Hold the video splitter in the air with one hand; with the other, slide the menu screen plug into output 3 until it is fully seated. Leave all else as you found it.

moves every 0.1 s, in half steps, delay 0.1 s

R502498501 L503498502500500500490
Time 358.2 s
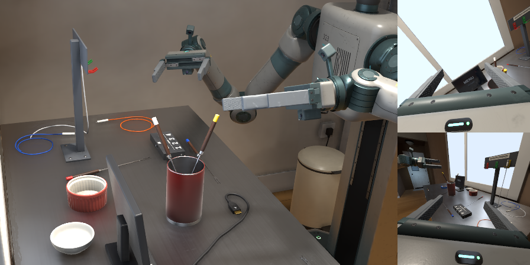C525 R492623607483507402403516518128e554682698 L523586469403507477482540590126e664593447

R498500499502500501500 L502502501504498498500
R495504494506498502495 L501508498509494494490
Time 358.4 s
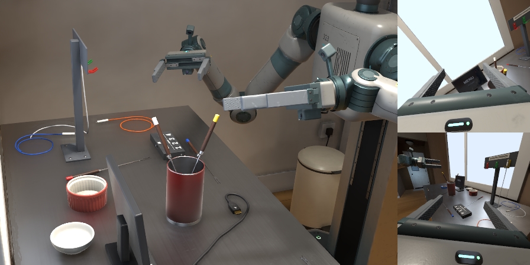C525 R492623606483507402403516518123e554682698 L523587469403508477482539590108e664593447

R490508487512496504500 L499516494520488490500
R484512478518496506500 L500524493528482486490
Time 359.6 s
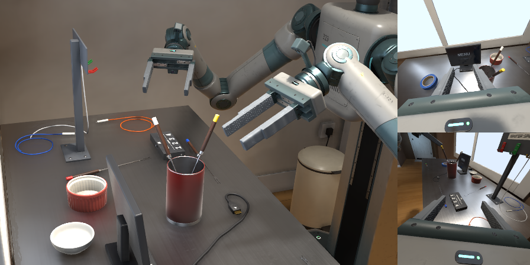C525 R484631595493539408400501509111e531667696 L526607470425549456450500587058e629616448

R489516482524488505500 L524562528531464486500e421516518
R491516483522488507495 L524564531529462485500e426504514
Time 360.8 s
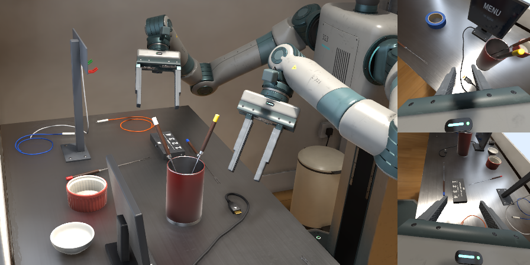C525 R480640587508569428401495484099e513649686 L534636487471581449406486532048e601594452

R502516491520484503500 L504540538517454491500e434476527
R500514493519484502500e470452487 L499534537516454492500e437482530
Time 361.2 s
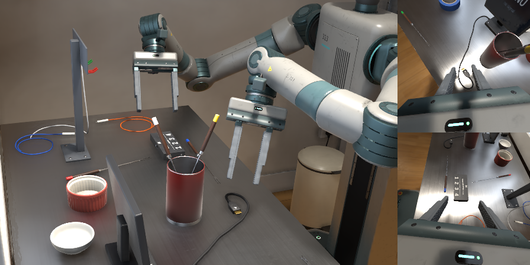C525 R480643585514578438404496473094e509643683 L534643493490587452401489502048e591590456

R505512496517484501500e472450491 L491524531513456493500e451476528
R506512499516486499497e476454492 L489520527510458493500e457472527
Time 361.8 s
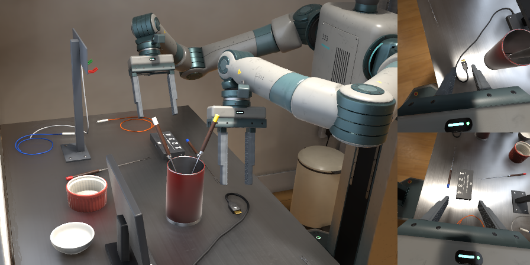C525 R481645584520583449407500464091e504634682 L532647498506590457403494475048e582584461

hold
R502498501500500500500
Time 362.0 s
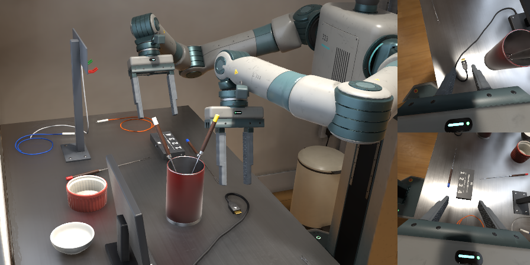C525 R481646585520584449407500463091e503633682 L532647498507590458404495473048e582583462

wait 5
R504496501 L503496502
hold
hold
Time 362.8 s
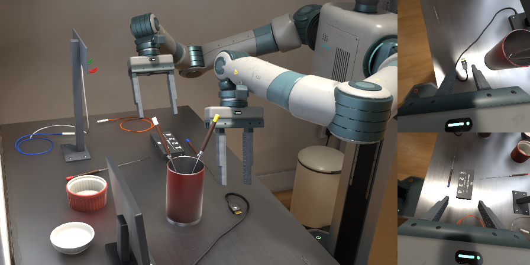C525 R481646585520584449407500463091e503633682 L532647498507590458404495474048e582583462

hold
R503502500500500500492 L501502498500500500490
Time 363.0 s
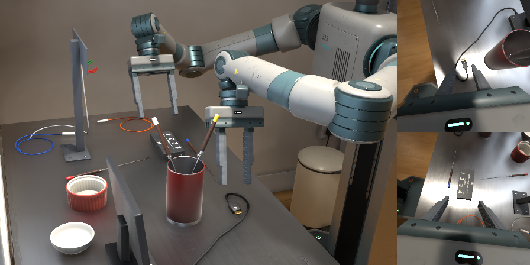C525 R481646585520584449407500463091e503633682 L532647498507590458404495474048e582583462

R505520486 L500518493502496497500e500498500
R511542473500500500483 L499540484503494492489e499492502
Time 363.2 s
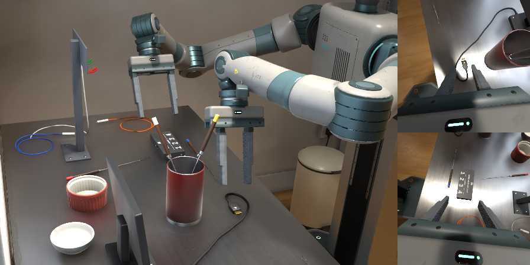C525 R481646584520584449407500463091e503633682 L532647498507590458404495474038e582583462

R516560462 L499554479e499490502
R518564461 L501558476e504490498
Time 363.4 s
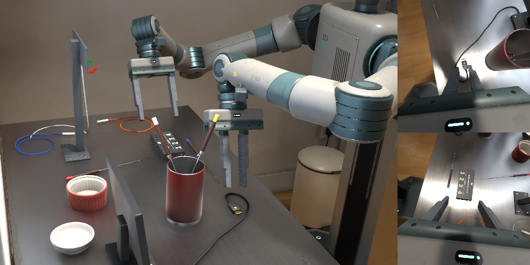C525 R482649582520584449407500463091e504636680 L532651497510591459404497472027e582582462

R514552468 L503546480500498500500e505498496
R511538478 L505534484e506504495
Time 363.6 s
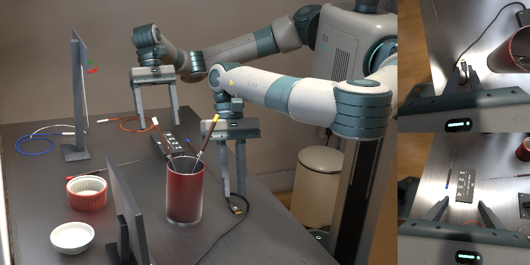C525 R483655579520584450407500463074e505639679 L531656494511591459404499471027e582582461

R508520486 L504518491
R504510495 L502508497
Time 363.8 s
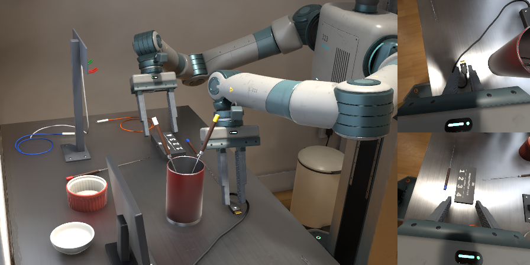C525 R484658577520584449407500463074e506640678 L532659493511591459404498470027e583582461

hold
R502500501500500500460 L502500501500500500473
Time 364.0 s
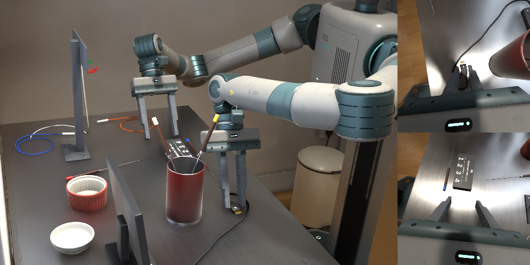C525 R484659576520584449407500463074e506640678 L532659493511591459404498470027e583582461

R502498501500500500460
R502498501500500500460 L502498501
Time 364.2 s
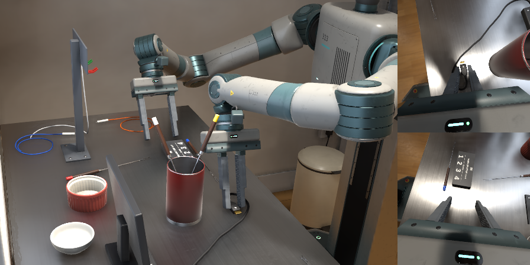C525 R484659576520584449407500463044e506640678 L532659493511591459404498470019e583582461

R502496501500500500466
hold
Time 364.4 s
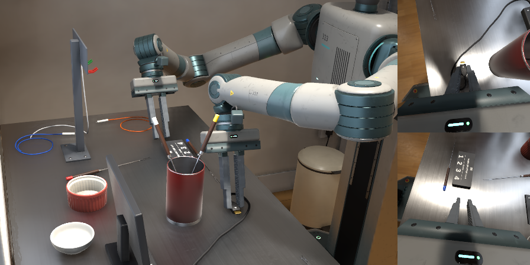C525 R484659576520584449407500463005e506640678 L532659493511591459404498470019e583582461

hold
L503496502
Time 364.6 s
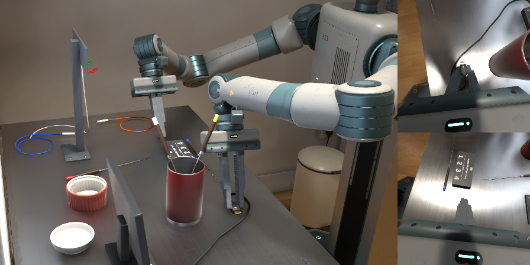C525 R484659576520584449407500463000e506640678 L532659493511591459404498470019e583582461

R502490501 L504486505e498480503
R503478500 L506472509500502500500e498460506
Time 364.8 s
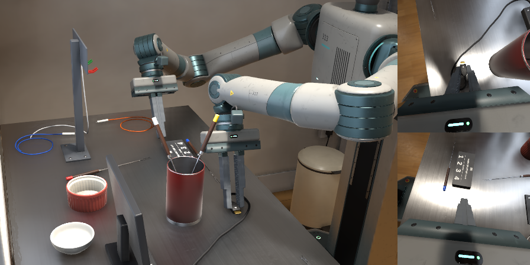C525 R484658576520584450407500463000e506640678 L532659493511591459404498470019e583582461

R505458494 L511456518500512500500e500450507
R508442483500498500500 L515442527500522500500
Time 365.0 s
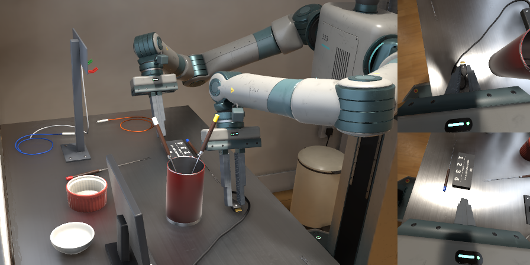C525 R484656576520584449407500463000e505639677 L532656494510591459404498472019e583578461

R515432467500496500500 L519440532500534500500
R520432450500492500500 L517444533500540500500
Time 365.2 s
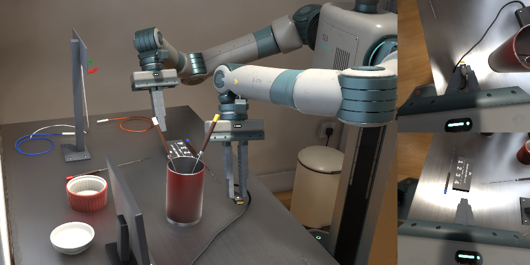C525 R485651574521584450407500462000e504636674 L534651496507591458402498480019e584574461

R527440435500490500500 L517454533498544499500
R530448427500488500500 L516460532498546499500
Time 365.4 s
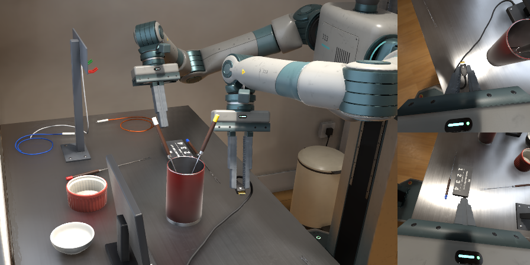C525 R487645568523584450409501459000e502633669 L535647499500590457400498495019e585572461

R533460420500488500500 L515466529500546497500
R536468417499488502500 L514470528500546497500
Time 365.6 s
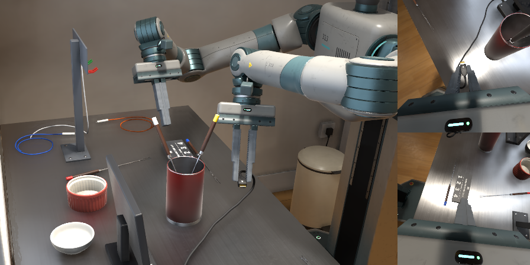C525 R489642563524584451410501457000e501630663 L536645501496590457400498505019e586570461

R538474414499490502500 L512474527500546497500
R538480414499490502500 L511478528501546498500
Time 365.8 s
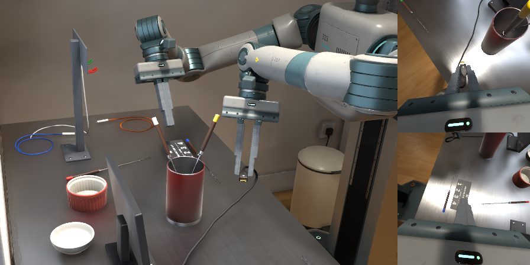C525 R492640556525584452411500454000e500628656 L537643503491590458402499518019e587569461

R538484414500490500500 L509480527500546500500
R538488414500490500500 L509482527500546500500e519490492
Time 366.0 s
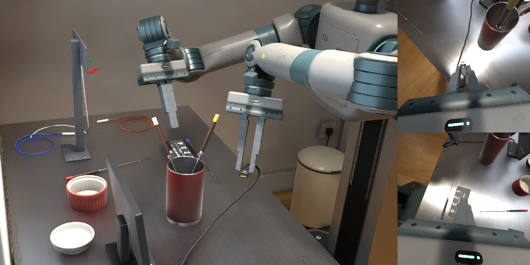C525 R495639549527584453413500451000e500626650 L537641505486590459405499530019e589568460

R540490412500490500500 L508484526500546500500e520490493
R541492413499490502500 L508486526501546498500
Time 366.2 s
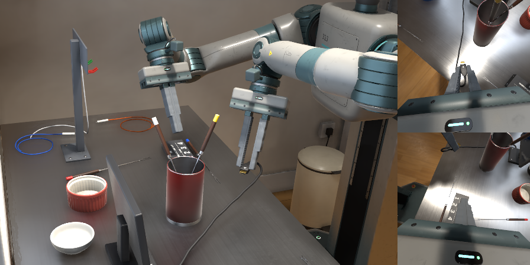C525 R498638542528584454414501449000e501624643 L538640507481590461410499543019e590567459

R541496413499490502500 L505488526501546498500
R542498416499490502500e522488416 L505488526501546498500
